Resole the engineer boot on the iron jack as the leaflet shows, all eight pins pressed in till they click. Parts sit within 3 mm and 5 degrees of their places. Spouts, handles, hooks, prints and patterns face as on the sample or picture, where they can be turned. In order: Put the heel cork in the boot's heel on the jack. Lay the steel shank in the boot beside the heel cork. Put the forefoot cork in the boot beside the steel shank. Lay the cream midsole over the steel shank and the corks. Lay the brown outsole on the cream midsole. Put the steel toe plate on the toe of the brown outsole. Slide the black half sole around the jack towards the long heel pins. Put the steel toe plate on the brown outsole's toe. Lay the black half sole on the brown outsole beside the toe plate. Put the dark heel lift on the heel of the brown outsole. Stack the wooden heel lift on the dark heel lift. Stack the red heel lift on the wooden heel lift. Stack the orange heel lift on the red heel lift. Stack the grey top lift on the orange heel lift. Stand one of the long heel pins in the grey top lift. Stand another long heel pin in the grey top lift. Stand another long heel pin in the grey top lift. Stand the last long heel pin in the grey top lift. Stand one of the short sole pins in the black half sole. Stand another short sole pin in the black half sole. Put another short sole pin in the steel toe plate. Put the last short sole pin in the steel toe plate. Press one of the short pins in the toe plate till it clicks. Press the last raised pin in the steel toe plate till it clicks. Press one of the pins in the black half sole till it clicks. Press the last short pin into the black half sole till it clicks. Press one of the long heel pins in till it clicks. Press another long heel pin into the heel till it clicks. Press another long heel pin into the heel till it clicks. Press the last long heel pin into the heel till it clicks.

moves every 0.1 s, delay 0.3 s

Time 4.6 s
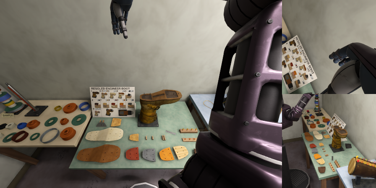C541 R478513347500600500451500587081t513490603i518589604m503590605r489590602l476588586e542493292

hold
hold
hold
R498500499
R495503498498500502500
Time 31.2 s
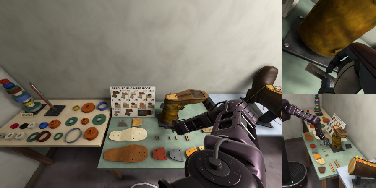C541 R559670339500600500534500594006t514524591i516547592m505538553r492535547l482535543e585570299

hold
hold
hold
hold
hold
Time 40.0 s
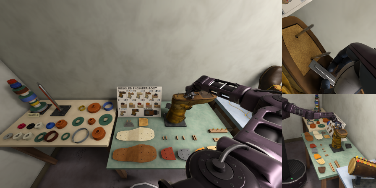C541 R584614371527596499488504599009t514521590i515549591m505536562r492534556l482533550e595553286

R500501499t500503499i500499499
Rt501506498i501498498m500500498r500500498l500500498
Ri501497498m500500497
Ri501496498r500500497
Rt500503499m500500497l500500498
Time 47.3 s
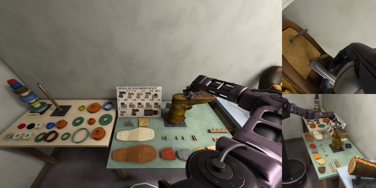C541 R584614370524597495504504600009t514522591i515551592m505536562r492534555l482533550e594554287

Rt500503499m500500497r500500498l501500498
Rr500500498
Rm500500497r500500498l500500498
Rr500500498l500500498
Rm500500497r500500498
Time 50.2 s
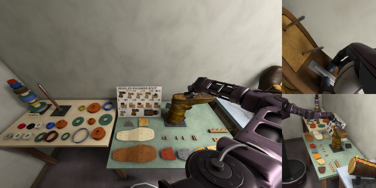C541 R588612371535593503499497600005t515526591i516550591m506538552r492535547l482535543e595553286

Rt500494501i500506500
Rt499494501i499508500m500499504r500500503l500499501
Rt499497500m500499505r500499503l500498505
Rr500499506l500499504
Rm500500505r500500504
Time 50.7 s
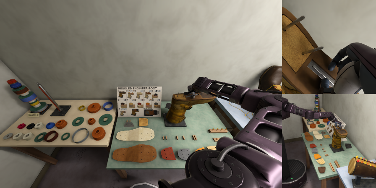C541 R588612371535593503499497600012t515522591i515554591m506538552r492535547l482535543e595553286

Rm500500505l500500501
Rr500499503l501499503
hold
Rr500500502l500500501
Rr500500501l500500501
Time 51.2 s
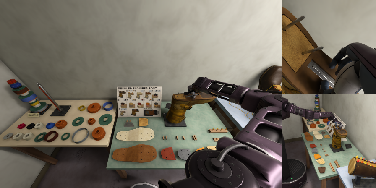C541 R588612371535593503499497600015t514520591i514559591m506537561r492535553l482533548e595553286

Rm500499501
hold
R499495499
R499488499
R499479499
R499473499
R499473499
R499479500
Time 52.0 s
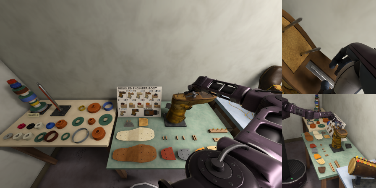C541 R588610371535593503499497600015t514520591i514559591m506536563r492534556l482533550e595552285

R499486500
hold
hold
hold
Rt500499501i499502502
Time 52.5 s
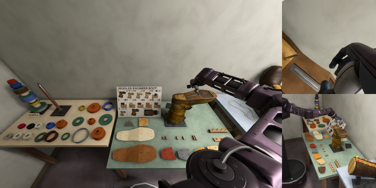C541 R588599371535593503499497600015t514520591i514559591m506536563r492534556l482533550e596551284

Rt500490508i499512504m499504510r499500505l500500501
Rt500474511i500533505m498521528r498508525l500499512
Rt499460504i502542499m498555532r496537540l497518534
Rt498461493i504537494m499567518r497569529l494553532
Rt498472487m500551502r497568508l492571507
Rt499486490i503509496r501544492l492555489
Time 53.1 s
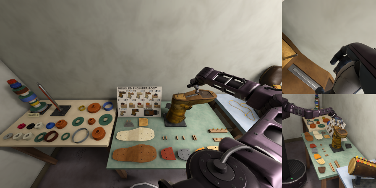C541 R588599371535593503499497600046t514504601i513581598m504546582r491535571l482531557e596551284

Ri501503498m500511495r502517492l498527483
Rr502506496l500508492
R494495499t501506505i500488509m500491508r501489508l503490509
R487489498500500502500t500512509m500489509r500489509l503490510
R475485498500500504500t500511508i500488509m500488509r500489509l502490509
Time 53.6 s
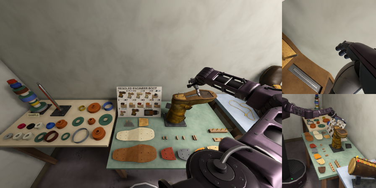C541 R588599371535593503499497600081t512469589i518610590m503608592r489609589l473603572e596551284

R462484498500500506500t500508505i500494504r500496503l501495504
R451487499500500509500t500505502i500494503m500495503r500495503
R447492500500500511500t500504502i500496502m500496502
R445499503499500511500t500503502i500499500m500499500
R445506505499500512500t500498499i500497502m500498501
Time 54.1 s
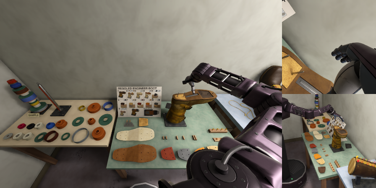C541 R576593371529596503500497600081t513480598i518597600m503597601r490598598l476592582e595551285

R447515506500500512500t500495497i500500501m500499500
R452523505500500511500t500501501i500501500m500501500
R455531503500500509500t500505502i500499500m500499500
R459536502500500507500t500503501i500499500m500500501
R462540499500500504500t500502501
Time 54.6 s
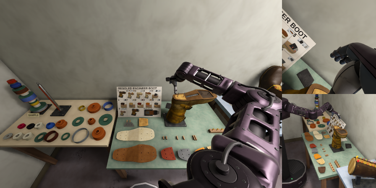C541 R548596373509600502500498600081t513481598i517594602m503594603r490594600l477592583e589557295

R465544497500500502500e483515514
R468546495i500504498e482517513
R470545494
R471547492
R472547491499500500500
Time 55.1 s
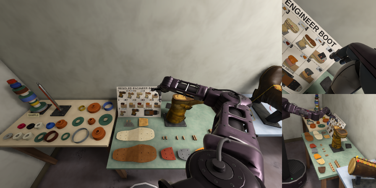C541 R528617374500600502501498600081t512485601i517590604m503594604r490594600l477592583e580565304

R473548490
R474548489
R475548488
R476548487500500500500
R478547487
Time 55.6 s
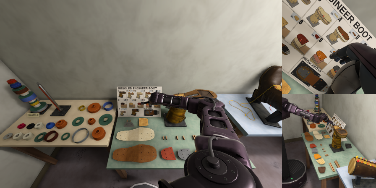C541 R514642370500600501501499600081t512485601i517590604m503594604r490594600l477592583e569578309

R480545487e476524498
R486538491
R493528495500500500500
R498518498
R500508499
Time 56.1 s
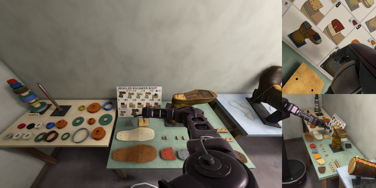C541 R502667364500600500500500600081t512485601i517590604m503594604r490594600l477592583e557592309

hold
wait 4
R500498499
hold
hold
hold
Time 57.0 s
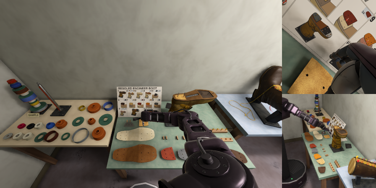C541 R501673363500600500501500600081t512485601i517590604m503594604r490594600l477592583e552597308

R500507500
R500515500
R500519499
R499517499
R500514499500501500500
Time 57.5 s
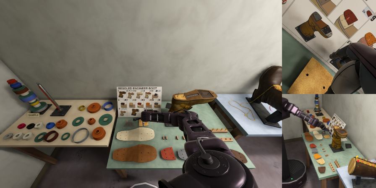C541 R502675363500600500501500600081t512485601i517590604m503594604r490594600l477592583e552597308

R500509499
R500505499
R499501499
hold
hold
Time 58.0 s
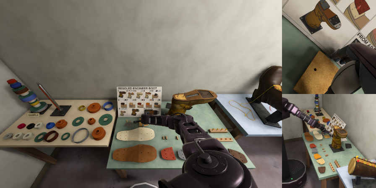C541 R502682363500600500501500600081t512485601i517590604m503594604r490594600l477592583e548601306

Rt500513503i500487501m500487501r500488502l500489506
hold
Ri501489501m500489501
Rt500494498i501501500m500494500r500493501
Rt500495499i500496501m500499501r500491500l500494503
Rt500501500i499493501m500499500
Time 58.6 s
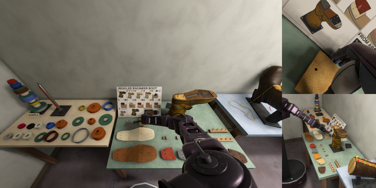C541 R502682363500600500501500600078t512492603i517582605m504584604r490585602l476584588e548602306

Rt500506502i500492501m500498501r500498500l500498501
Rt500507502m500498500r500498500l501498501
Rm500498500
Rt500508503i500490500m500494500r500499500l500497501
Rt500511503r500499500l500495500
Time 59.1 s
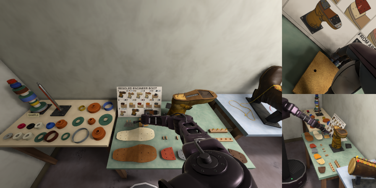C541 R502682363500600500501500600077t513489602i517579605m504580605r490576602l476576591e548602306

hold
Rm500498500r500499500
hold
hold
hold
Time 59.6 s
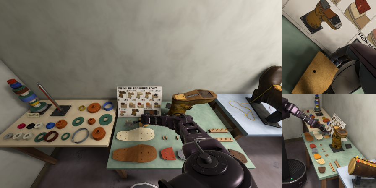C541 R502682363500600500501500600075t512489603i518576605m504576605r490575602l477571592e548602306

R499501499
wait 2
Rt502511503i499492500
hold
R500500499
R500499499
R500496499
R499490499
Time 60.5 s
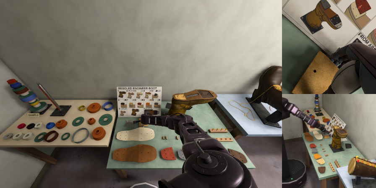C541 R502682363500600500501500600075t512489603i517577605m504576605r490575602l477571592e547602306

R499481500
R501468500e517482506
R503457499e522476508
R506450498500500501500e526473506
R509446498t499511503r500499500e527472504
